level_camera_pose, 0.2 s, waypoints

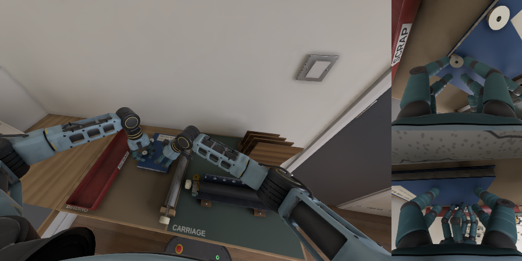R -150 541 338, -57 81 16, -26 0 -96, 60, tips 19 -38 131, 19 38 131, -19 38 131, -19 -38 131. L -239 549 347, 4 100 -7, 88 0 47, 22, tips 19 19 131, 19 -19 131, -19 -16 131, -19 15 131. Base. Camera 587, 0 73 68, 100 0 0
R462635334443581516474500404060t500500500i500500500m500500500r500500500 L440637337504600493588500547022t500500500i500500500m500500500r500500500 B500500500

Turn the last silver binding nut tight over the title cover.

R463638335443581515474500403071t500497500i500509500m500499500r500501500 L440637337504600493588500547003t500480492i500531486m500525487r500475487
